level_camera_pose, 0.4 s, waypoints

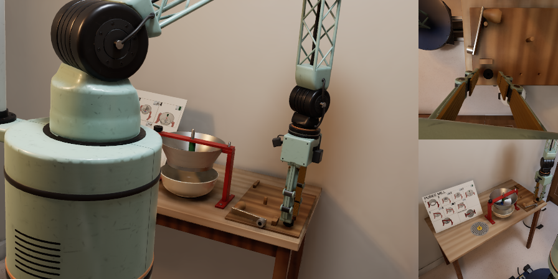R 306 572 1289, 0 100 0, 48 0 88, 55. Camera 623, 3 28 96, 99 -11 0
R577643572500600500548500588055

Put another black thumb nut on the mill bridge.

R577649572500600500548500588055
